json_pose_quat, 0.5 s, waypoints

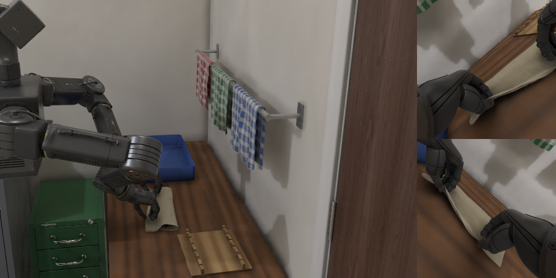R 419 -18 24, 15 11 -98, 99 6 16, 8, tips 13 29 105, 18 50 105, 3 50 105, -10 50 102, -23 51 92. L 459 128 28, 13 -13 -98, -97 19 -15, 4, tips 13 -33 103, 18 -49 105, 3 -50 105, -10 -49 102, -23 -51 91. Base. Camera 205 -1436 781, 26 91 -33, 96 -27 2
{"right": {"position": [0.419, -0.018, 0.024], "rotation": [0.017, 0.681, 0.727, 0.091], "gripper": 0.008, "thumb": [0.013, 0.029, 0.105], "index": [0.018, 0.050, 0.105], "middle": [0.003, 0.050, 0.105], "ring": [-0.010, 0.050, 0.102], "little": [-0.023, 0.051, 0.092]}, "left": {"position": [0.459, 0.128, 0.028], "rotation": [0.009, -0.630, 0.771, -0.093], "gripper": 0.004, "thumb": [0.013, -0.033, 0.103], "index": [0.018, -0.049, 0.105], "middle": [0.003, -0.050, 0.105], "ring": [-0.010, -0.049, 0.102], "little": [-0.023, -0.051, 0.091]}, "base": [0.000, 0.000, 0.000]}

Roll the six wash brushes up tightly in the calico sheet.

{"right": {"position": [0.418, -0.018, 0.028], "rotation": [0.016, 0.684, 0.724, 0.089], "gripper": 0.019, "thumb": [0.012, 0.024, 0.105], "index": [0.018, 0.055, 0.105], "middle": [0.003, 0.055, 0.105], "ring": [-0.010, 0.055, 0.102], "little": [-0.023, 0.057, 0.092]}, "left": {"position": [0.456, 0.125, 0.031], "rotation": [0.012, -0.633, 0.768, -0.095], "gripper": 0.021, "thumb": [0.013, -0.022, 0.104], "index": [0.018, -0.057, 0.105], "middle": [0.003, -0.056, 0.105], "ring": [-0.010, -0.057, 0.102], "little": [-0.024, -0.059, 0.092]}}
